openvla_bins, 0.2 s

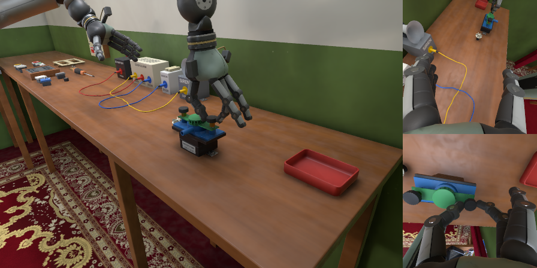R 23 -43 607, 14 91 40, 83 11 -54, 22, tips 0 -20 145, 23 79 145, 0 20 147, -23 85 143. L -276 -268 899, 66 72 -20, -56 30 -77, 126, tips 0 76 145, 23 -74 147, 0 -74 147, -23 -74 147. Base. Camera 335, -5 -90 -44

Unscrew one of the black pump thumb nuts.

128 128 127 130 157 144 44 128 128 128 128 128 128 128 129 127 128 128 128 128 128 128 128 128 128 255 128 128 128 128 128 128 128 128 128 128 128 128 128 128 128
